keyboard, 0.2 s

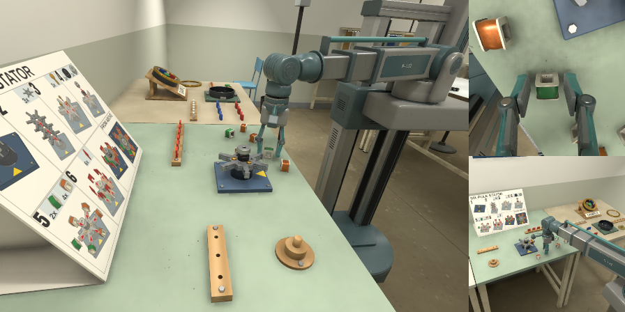R 125 328 669, 0 100 0, -99 0 16, 40. Camera 1204, 3 47 88, 100 -7 0

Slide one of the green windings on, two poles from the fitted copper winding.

> x40
